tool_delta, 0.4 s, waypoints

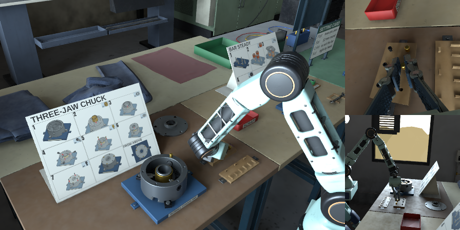R 215 761 917, 39 62 68, 87 0 -50, 11. Camera 805, 1 55 83, 100 -3 0

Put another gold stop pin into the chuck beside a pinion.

R527489385525499480489
